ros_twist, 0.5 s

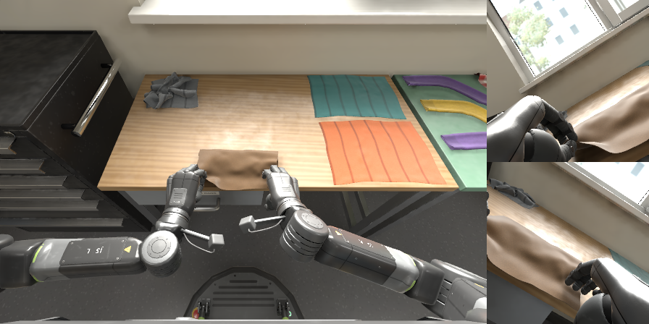R 373 -67 787, 34 15 -93, 94 0 34, 70, tips 15 4 124, 21 89 125, 4 89 125, -12 90 122, -28 90 109. L 391 114 820, 67 -14 -73, -74 0 -67, 0, tips 15 -45 122, 21 -55 125, 5 -55 124, -13 -52 122, -27 -53 109. Base. Head 0 52. Camera 99 0 1337, 56 0 -83, 0 -100 0

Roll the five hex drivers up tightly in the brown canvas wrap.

right_twist: {linear: {x: 0.000, y: 0.000, z: -0.008}, angular: {x: 0.00, y: 0.00, z: 0.00}}
right_gripper: {position: 0.070}
right_thumb: {thumb_x: 0.000, thumb_y: 0.000, thumb_z: 0.000}
right_index: {index_x: 0.000, index_y: 0.000, index_z: 0.000}
right_middle: {middle_x: 0.000, middle_y: 0.000, middle_z: 0.000}
right_ring: {ring_x: 0.000, ring_y: 0.000, ring_z: 0.000}
right_little: {little_x: 0.000, little_y: 0.000, little_z: 0.000}
left_twist: {linear: {x: 0.000, y: 0.000, z: 0.000}, angular: {x: 0.00, y: 0.00, z: 0.00}}
left_gripper: {position: 0.000}
left_thumb: {thumb_x: 0.000, thumb_y: 0.000, thumb_z: 0.000}
left_index: {index_x: 0.000, index_y: 0.000, index_z: 0.000}
left_middle: {middle_x: 0.000, middle_y: 0.000, middle_z: 0.000}
left_ring: {ring_x: 0.000, ring_y: 0.000, ring_z: 0.000}
left_little: {little_x: 0.000, little_y: 0.000, little_z: 0.000}
cmd_vel: {linear: {x: 0.000, y: 0.000}, angular: {z: 0.000}}
head: {pan: 0.00, tilt: 0.00}
